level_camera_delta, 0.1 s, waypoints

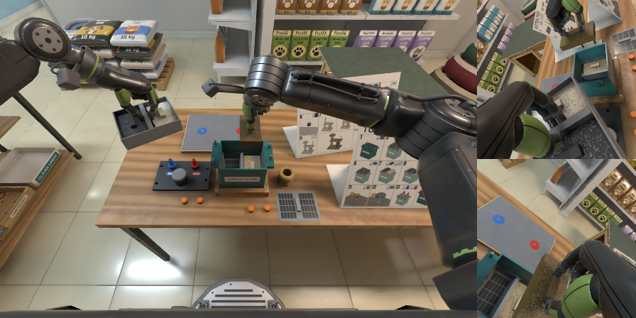R 33 391 429, 0 100 0, 0 0 100, 18, tips 15 24 124, 15 70 125, 6 45 62, -10 42 56, -22 42 51. L -241 350 415, 0 100 -1, -87 -1 -50, 7, tips 14 -35 124, 23 -57 125, 6 -57 125, -10 -43 56, -22 -42 51. Base. Head 0 52. Camera 681, 0 79 61, 100 0 0

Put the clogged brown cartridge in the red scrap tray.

R544495497499498500485t501518495i502482495m500499501r500500500l501499501 L500499500500501500493t501481493i499509497m500510496r500500500l500500500 B500500500 E500498
